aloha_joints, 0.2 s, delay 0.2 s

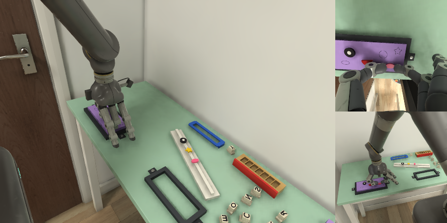R joints -56 31 -24 116 9 43 99, 446 282 30, 0 0 -100, 0 -100 0, 16, tips 0 -23 158, 30 111 167, 0 17 160, -30 111 168. Torso joints 699. Camera 206 -307 509, 55 62 -56, 78 -62 7
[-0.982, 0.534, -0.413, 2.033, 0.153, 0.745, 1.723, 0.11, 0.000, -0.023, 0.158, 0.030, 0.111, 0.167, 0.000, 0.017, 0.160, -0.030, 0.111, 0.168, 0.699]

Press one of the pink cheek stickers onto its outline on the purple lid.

[-0.979, 0.537, -0.411, 2.034, 0.159, 0.737, 1.721, 0.14, 0.000, -0.026, 0.158, 0.030, 0.112, 0.167, 0.000, 0.020, 0.160, -0.030, 0.111, 0.167, 0.699]
